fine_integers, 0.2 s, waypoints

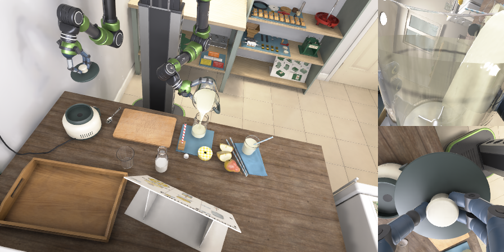R 405 -255 270, -13 16 -98, -93 32 17, 22, tips 0 -20 144, 12 18 146, -12 20 145. L 328 348 203, 0 100 0, 27 0 -96, 105, tips 0 62 145, 12 -62 147, -12 -59 147. Base. Camera 1220 289 1010, -63 0 -78, -15 98 12
40463,-25532,27023,17992,-25386,-3147,2231,0,-2049,14416,1152,1808,14550,-1151,1975,14528,32761,34758,20327,-15587,-2140,-2123,10543,0,6177,14490,1151,-6207,14672,-1152,-5946,14675,0,0,0

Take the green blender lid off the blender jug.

40461,-25543,27042,17993,-25387,-3150,734,0,1024,12844,1151,-692,13350,-1151,-735,13320,32858,34768,20569,-15661,-1994,-1965,9071,0,1888,14266,1151,-2808,14762,-1152,-2554,14583,0,-5,-1
